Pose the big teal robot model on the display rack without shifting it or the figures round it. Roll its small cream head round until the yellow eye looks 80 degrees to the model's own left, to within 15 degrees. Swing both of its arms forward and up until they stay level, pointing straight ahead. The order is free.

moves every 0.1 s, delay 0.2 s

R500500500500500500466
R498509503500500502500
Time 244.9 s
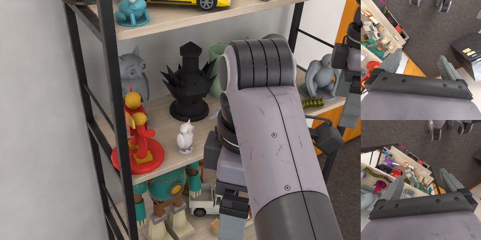C537 R577594387499600500472500404094e643566399 L518596326501600500471500404094e530572262

R496522509501500506500
R493536514501501508500
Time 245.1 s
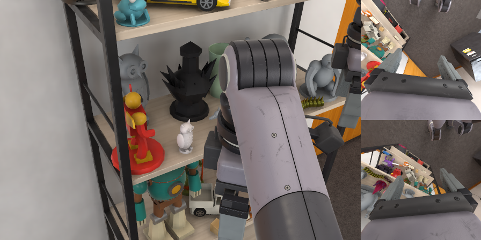C537 R576597388497600500472499404094e644567400 L518596326501600500471500404094e530572262

R489545517501502509500
R485549517502503509500
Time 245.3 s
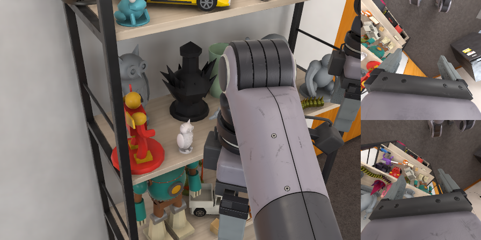C537 R575603390492600501471498404060e646574404 L518595326501600500471500404094e530572262

R483549515502503509500
R481548514503504508500
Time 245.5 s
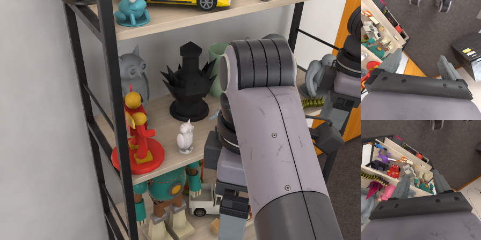C537 R572614394485599502469497405060e646584410 L518596326501600500471500404094e530572262

R479548513504505507500
R477548513505506506500
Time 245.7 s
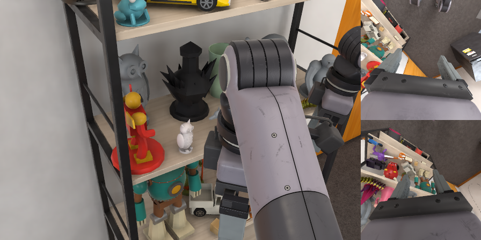C537 R568625397479598504467497406060e646592414 L518595326501600500471500404094e530572262

R476546513506507506500
R475546513507508506500
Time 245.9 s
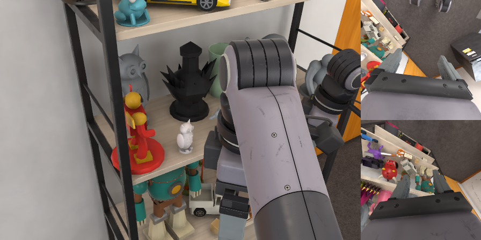C537 R563635400475596508463498407060e644596416 L518595326501600500471500404094e530572262

R473545513509509507500
R473543512510509508500
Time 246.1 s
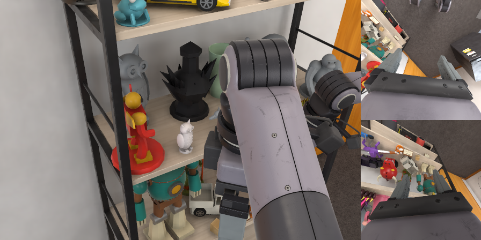C537 R557646403471595515458501409060e641599418 L518595326501600500471500404094e530572262

R473540512511509508500
R474537512512510509500
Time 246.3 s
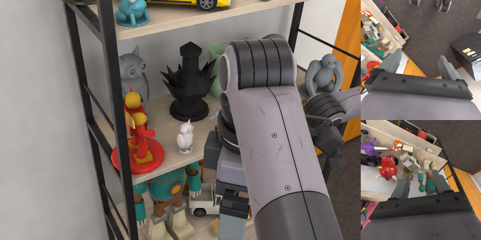C537 R551655405467591523452505413060e635608421 L518596326501600500471500404094e530572262

R475535513513510509500
R477533513513510509500
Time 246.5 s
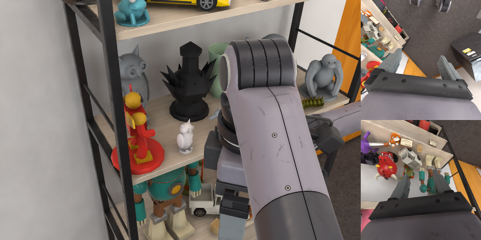C537 R545664408463587533445508417060e629623422 L518596326501600500471500404094e530572262

R478531512514510510500
R479529512514509510500
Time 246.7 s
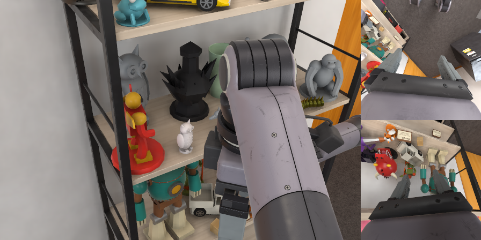C537 R540671410460580544439512422060e625634421 L518595326501600500471500404094e530572262

R480527512514509510500
R482525512515509510500
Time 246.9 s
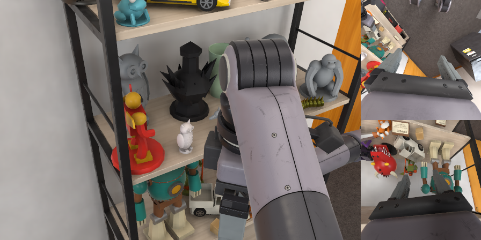C537 R534677412457572554433514427060e621644418 L518596326501600500471500404094e530572262

R484523512515509510500
R485523512515509510500
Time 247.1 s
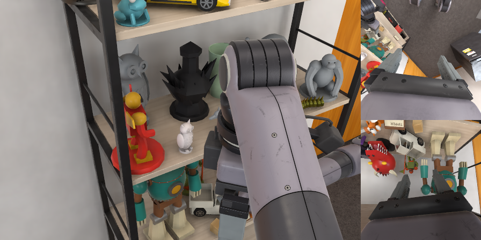C537 R530682414456563564427516434060e617651414 L518595326501600500471500404094e530572262

R486522511515508510500
R486520511515508510500
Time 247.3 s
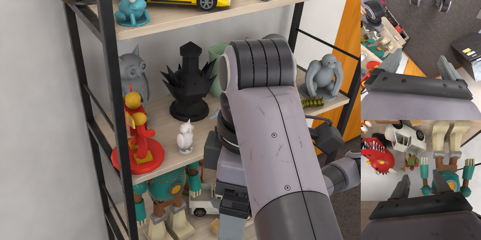C537 R526687417456552573421517440060e614658410 L518595326501600500471500404094e530572262

R487518511514508510500
R488517512513507510500
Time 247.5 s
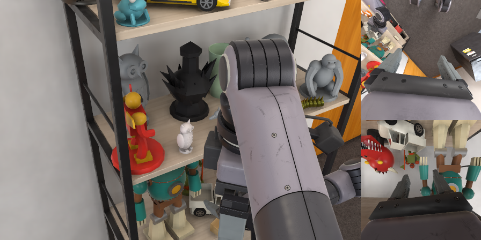C537 R523691419457540581417517447060e611663406 L518595326501600500471500404094e530572262

R489517514513506509500e483513484
R490513514510505506500e485507489
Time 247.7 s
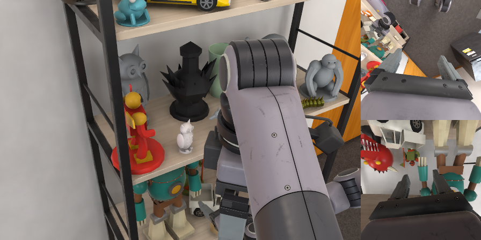C537 R520695421458528586413515453060e608667401 L518595326501600500471500404094e530572262

R493508515505503503500
R496504511
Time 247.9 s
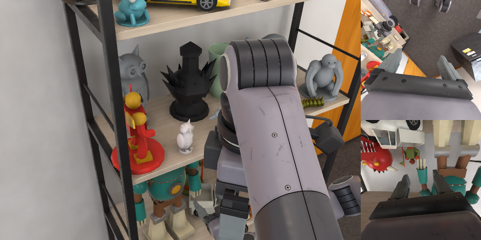C537 R516698424461518590410514458060e604669399 L518596326501600500471500404094e530572262

R499502506
hold
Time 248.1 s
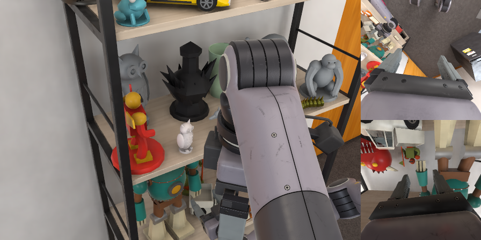C537 R516699426461517590410514459060e603669398 L518596326501600500471500404094e530572262

hold
hold
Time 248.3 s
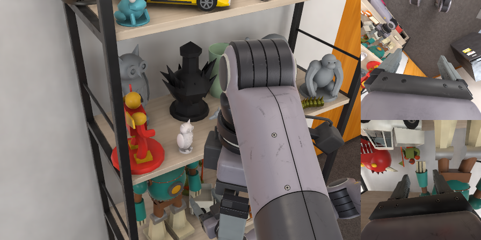C537 R516699426461517590410514459060e603669398 L518596326501600500471500404094e530572262

hold
R498498508
R494496516
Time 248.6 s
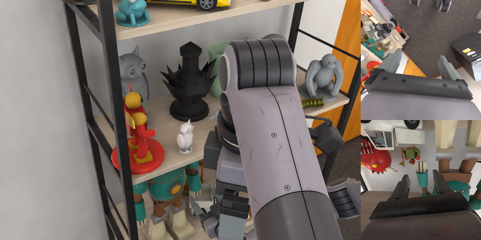C537 R516699427461517590410514459060e603669398 L518596326501600500471500404094e530572262

R491499523500500501500
R489503525
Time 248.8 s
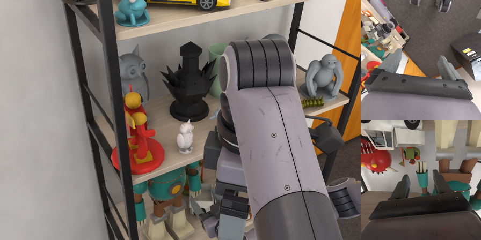C537 R515699429461517591410514459060e602668399 L518596326501600500471500404094e530572262

R489504525
R491504521500500500500
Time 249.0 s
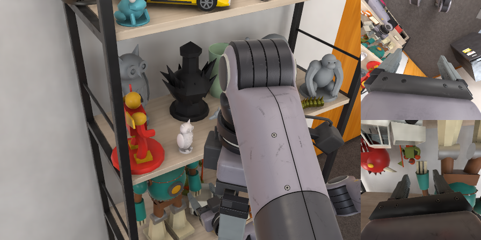C537 R513699434461517591410513459060e601667400 L518596326501600500471500404094e530572262

R495502516500503500500
R501501510500507500500
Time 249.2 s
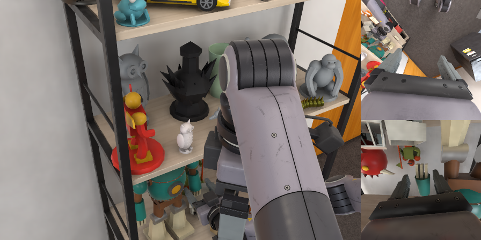C537 R510700441461517591410513459060e599667399 L518596326501600500471500404094e530572262

R506499503500511500500
R510499496500512500500
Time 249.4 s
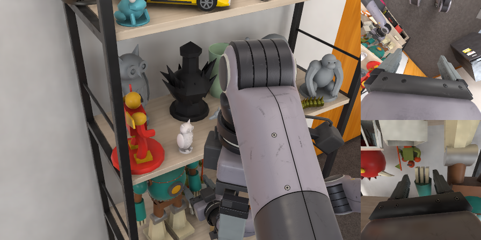C537 R510700443464517592408513462060e597667398 L518596326501600500471500404094e530572262

R511499490500508500500
R512498487
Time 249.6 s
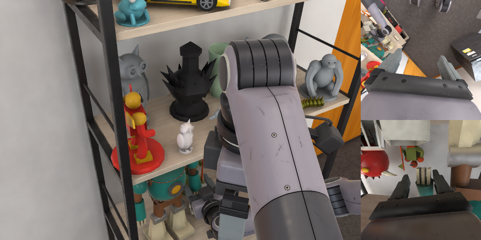C537 R511700443472517595406513470060e594668396 L518596326501600500471500404094e530572262

R513496483500501500500e510501504
R514493481
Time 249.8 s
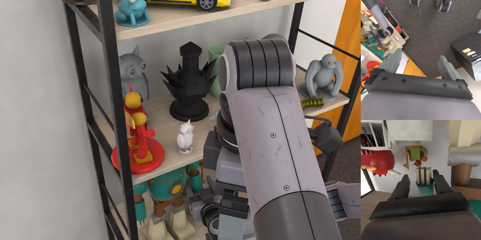C537 R514700439477517596404513474060e596669396 L518596326501600500471500404094e530572262

R514490481
R513487481
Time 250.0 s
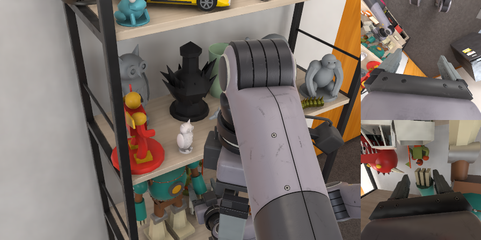C537 R517699436477517596404513475060e598669397 L518596326501600500472500404094e530572263

R512484483
R511483484
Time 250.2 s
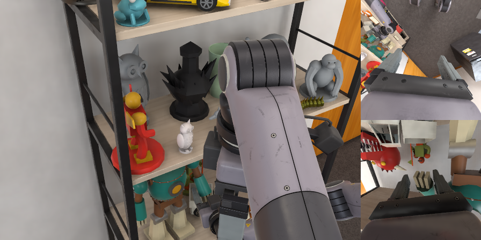C537 R520696432477517596404513475060e600669397 L518596326501600500471500404094e530572263

R509480486
R508479488
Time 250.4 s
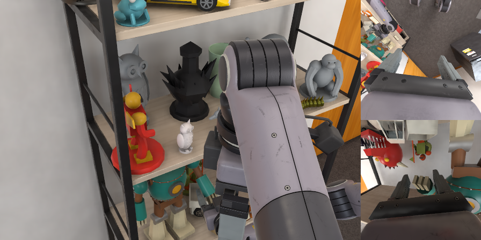C537 R522692428477517596404513475060e602669398 L518596326501600500471500404094e530572263

R506477490
R505476492
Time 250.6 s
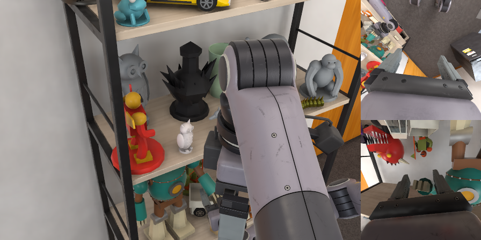C537 R524688425477517596404513475060e603669399 L518596326501600500471500404094e530572263

R503479495e499494506
R502485498e498494505
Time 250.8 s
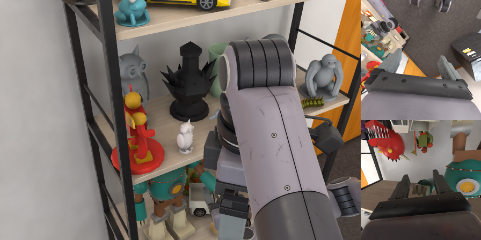C537 R526682422477517596404513475060e604668400 L518596326501600500471500404094e530572263

hold
R500497500
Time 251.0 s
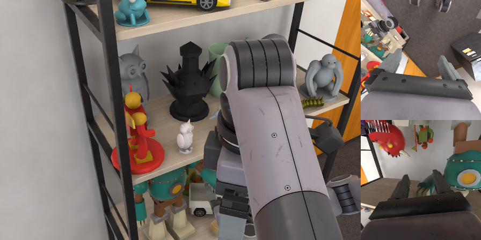C537 R526679422477517596404514475060e603667401 L518596326501600500471500404094e530572263

hold
hold
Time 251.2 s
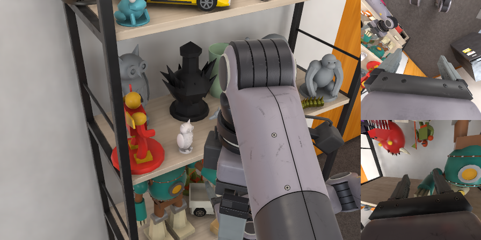C537 R526678422477517596404514475060e603666401 L518596326501600500471500404094e530572262

R499503494
R500505486e498510489
